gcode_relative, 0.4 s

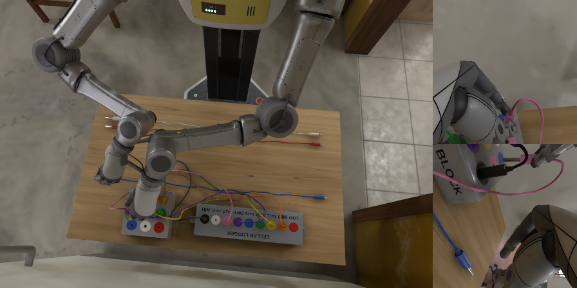R 572 -368 86, 2 -68 -74, 100 3 0, 9, tips 16 33 134, 17 68 135, 7 47 80, -11 43 71. L 681 -251 139, 10 -56 -82, -98 -18 0, 2, tips 16 -38 133, 17 -65 135, 7 -48 70, -11 -46 62. Base. Camera 748 27 1045, -31 -4 -95, -10 99 -1

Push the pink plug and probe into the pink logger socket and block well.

T1 G91 G1 X0.0 Y0.0 Z0.0 A0.0 B0.0 C0.0 S8.9
T2 G91 G1 X-1.0 Y-0.3 Z-13.7 A0.0 B0.0 C0.0 S0.0
T2 M100 (thumb) 1.0 -7.8 -2.8
T2 M100 (index) 1.4 7.6 -2.9
T2 M100 (middle) 0.0 0.1 -1.2
T2 M100 (ring) 0.0 0.0 -1.1
